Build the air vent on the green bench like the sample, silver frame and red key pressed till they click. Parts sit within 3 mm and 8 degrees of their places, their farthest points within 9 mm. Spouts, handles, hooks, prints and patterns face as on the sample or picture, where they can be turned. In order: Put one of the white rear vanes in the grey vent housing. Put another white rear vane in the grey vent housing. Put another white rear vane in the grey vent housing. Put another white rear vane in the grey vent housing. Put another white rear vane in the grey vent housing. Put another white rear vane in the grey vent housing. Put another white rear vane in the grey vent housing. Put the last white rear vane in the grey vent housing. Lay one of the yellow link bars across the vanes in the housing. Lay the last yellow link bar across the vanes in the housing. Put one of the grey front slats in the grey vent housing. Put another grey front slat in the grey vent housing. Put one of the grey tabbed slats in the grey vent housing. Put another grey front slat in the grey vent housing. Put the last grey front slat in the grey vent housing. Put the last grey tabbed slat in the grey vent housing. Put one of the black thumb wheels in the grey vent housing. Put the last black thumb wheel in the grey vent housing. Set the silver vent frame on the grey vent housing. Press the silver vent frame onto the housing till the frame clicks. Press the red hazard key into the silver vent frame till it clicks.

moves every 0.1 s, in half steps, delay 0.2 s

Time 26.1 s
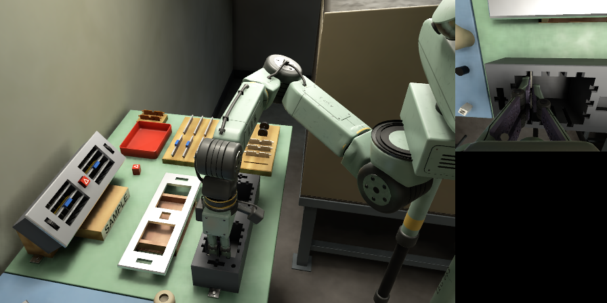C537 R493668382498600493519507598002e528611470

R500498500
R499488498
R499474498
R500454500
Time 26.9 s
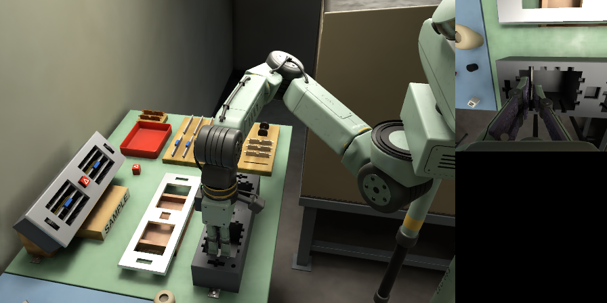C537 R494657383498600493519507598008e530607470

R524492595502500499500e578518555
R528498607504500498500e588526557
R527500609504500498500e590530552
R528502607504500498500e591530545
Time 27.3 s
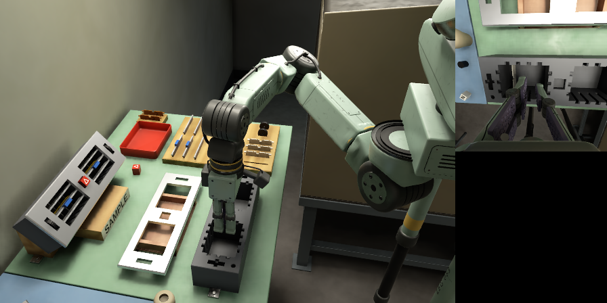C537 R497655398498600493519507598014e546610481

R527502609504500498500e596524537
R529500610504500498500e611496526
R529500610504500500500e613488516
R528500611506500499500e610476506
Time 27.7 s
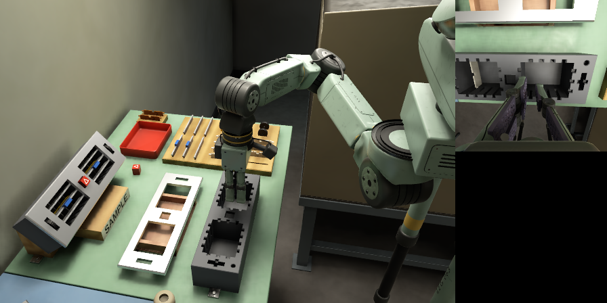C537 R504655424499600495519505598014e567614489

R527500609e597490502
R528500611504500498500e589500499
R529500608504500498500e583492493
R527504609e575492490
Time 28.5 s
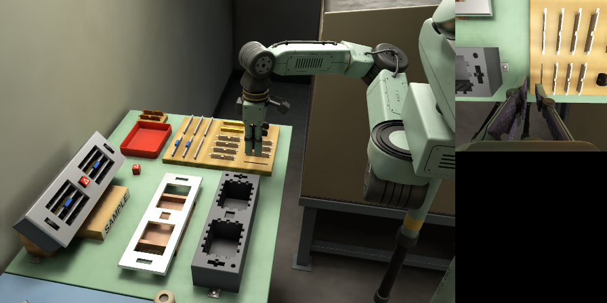C537 R515657469500600499519501598014e602614489

R503532519
R499518503
R500508500
hold
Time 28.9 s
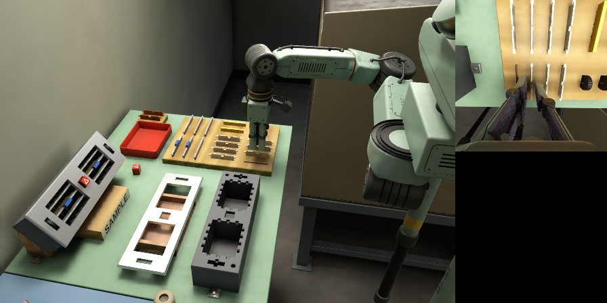C537 R517664475500600499519501598014e605619489

hold
R500510500
R500520500
R500522500
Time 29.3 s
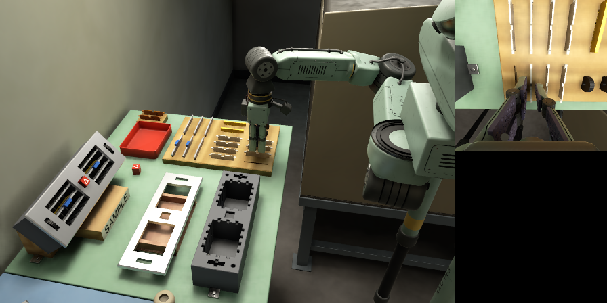C537 R517665475500600500519500598014e605619489

R500518500
R500512500
R500506500
hold
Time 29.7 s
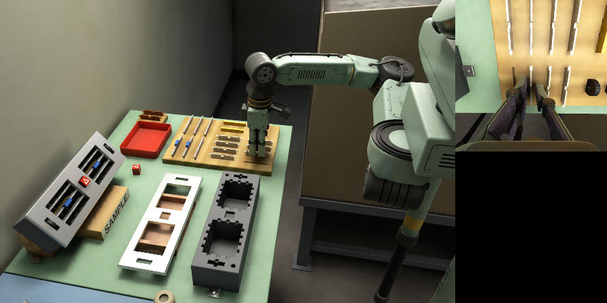C537 R517669475500600500519500598014e605622489

hold
R500500500500500500486
hold
hold
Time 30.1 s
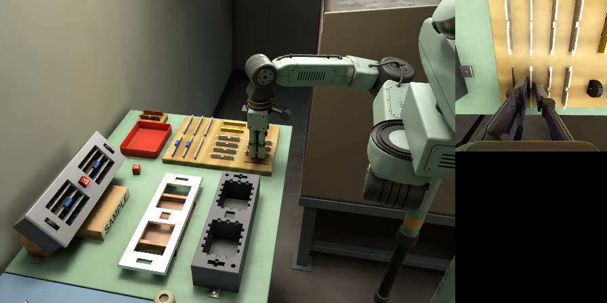C537 R517669475500600500519500598011e605622489

hold
R500498500
R500488500
R499474498
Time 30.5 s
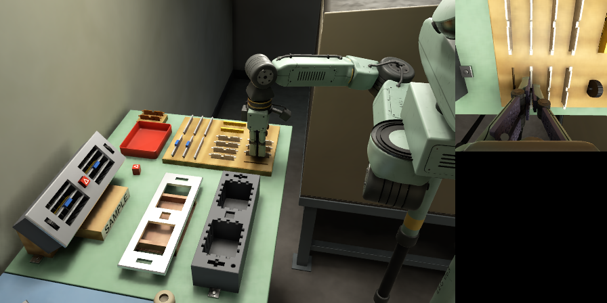C537 R517669475500600500519500598003e605622489

R498450492e496468495
R495432480e492436488
R489430454e483418484
R482444427e471432487
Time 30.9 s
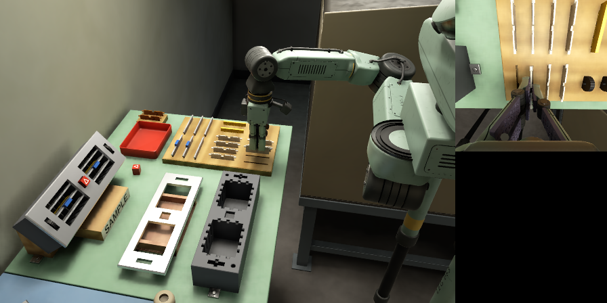C537 R516657472500600500519500598002e604614488

R476468409501500502500e458462496
R474488401499500503500e447490506
R472498393499500503500e440486505
R471500392500500504500e435478499
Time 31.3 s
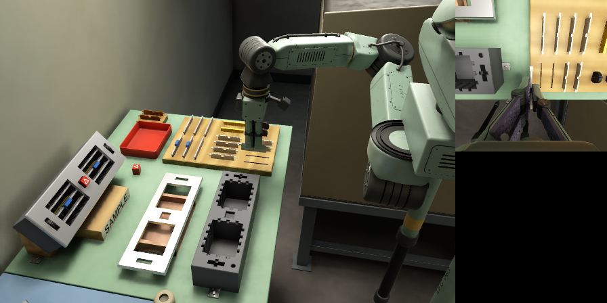C537 R512651456499600501519499598002e596605487

R472500393e431474496
R473500395498500505500e420486495
R474500397e407502497
R472502393498500505500e397506490
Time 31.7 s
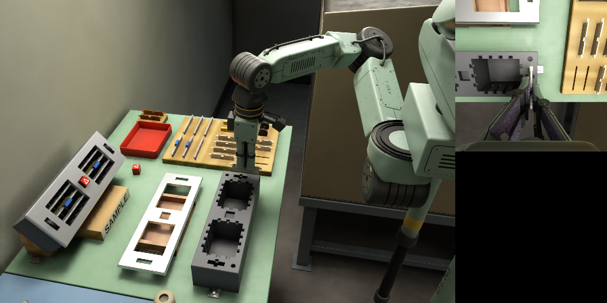C537 R506651433496600501519499598002e581600486

R470502394e387512484
R472500393500500504500e385508474
R472498393e380508463
R473500395500500504500e386506453
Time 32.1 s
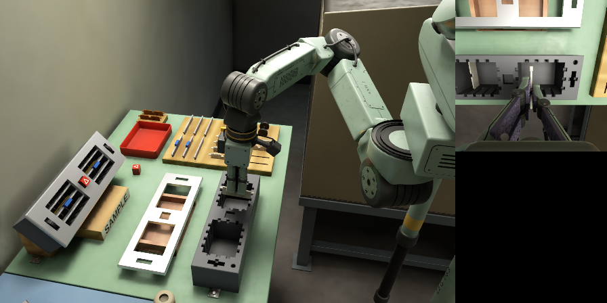C537 R500652408493600502519500598002e557601483

R475502403
R478506415e417500449
R485508443e439514465
R490512467e460522482
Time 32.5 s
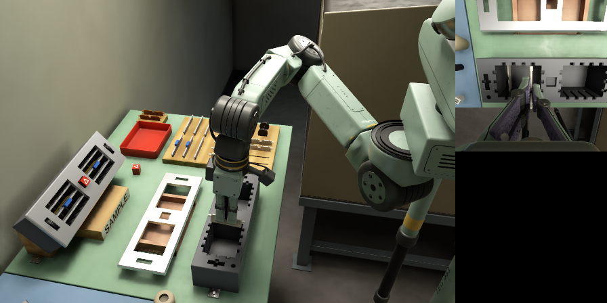C537 R495652389492600502519500598002e536601472

R496508487e481516494
hold
hold
hold
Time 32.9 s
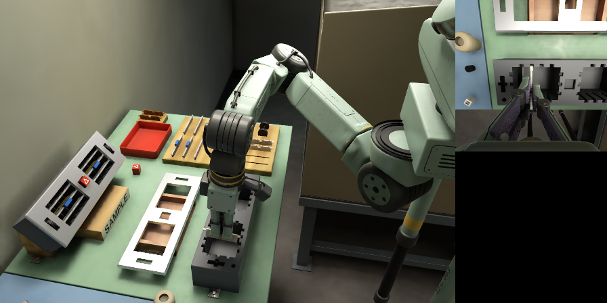C537 R494653386491600501519500598002e530604469

R500508500
R500514500
R500520500
R502522499
R502522499
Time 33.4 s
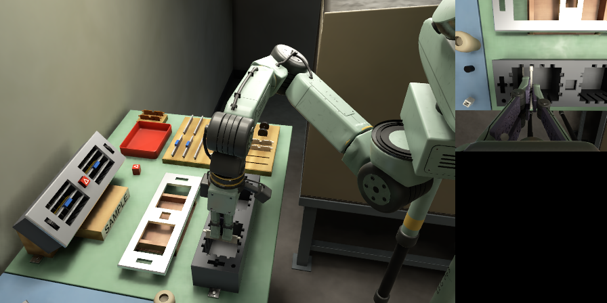C537 R494655386491600501519500598002e530605470

R503520501
R502520499498500496500
R500524500498500492500
R498530501498500487500
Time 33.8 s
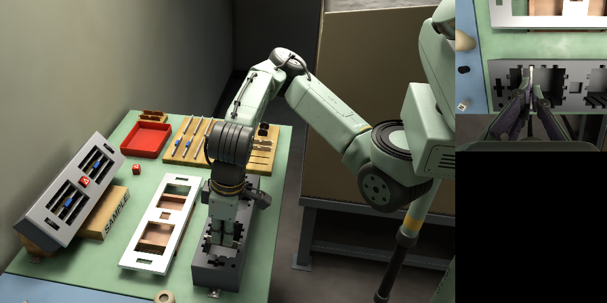C537 R494660386492600501519500598002e529607470

R497530499498500487500
R497526499
R500520500
R500514500
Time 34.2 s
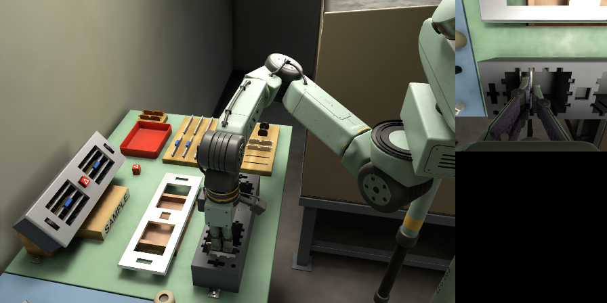C537 R494666386500600500519500598002e527611470

R500508500
hold
R500500500
hold
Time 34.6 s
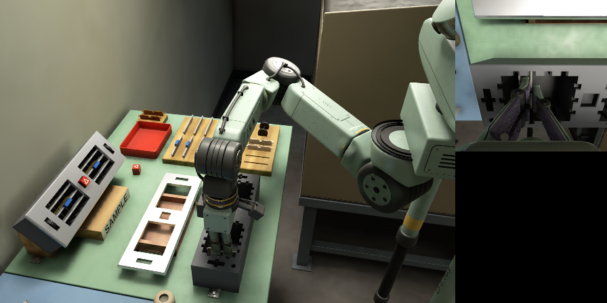C537 R494668386500600500519500598002e527612470

hold
R500500500500500500510
R500500500500500500503
R500492500
R500480500e504486500
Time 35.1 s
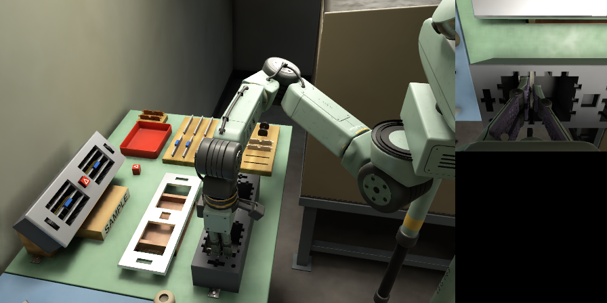C537 R494668386500600500519500598010e527612470

R500464500e505478497
R500448500e507474496
R503446512e515480504
R508458534e530490521
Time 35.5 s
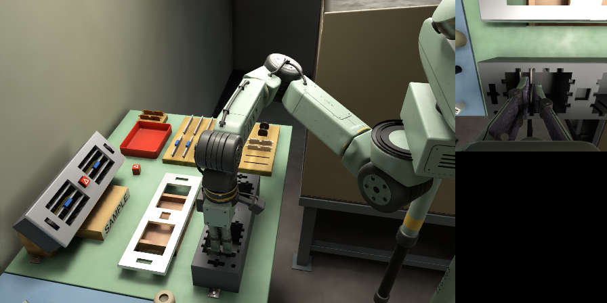C537 R494660386499600500519500598008e528608469

R515476562500500500506e551506540
R522490591e577520558
R527498605e593528563
R528500611e609514558
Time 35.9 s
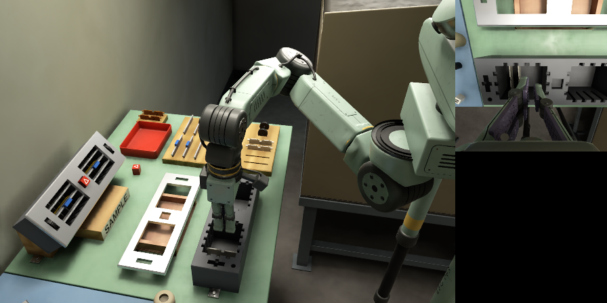C537 R498655401499600500519500598014e539609477

R529500613e619498547
R529500615e619502538
R529500613e619492524
R529502613e613500518
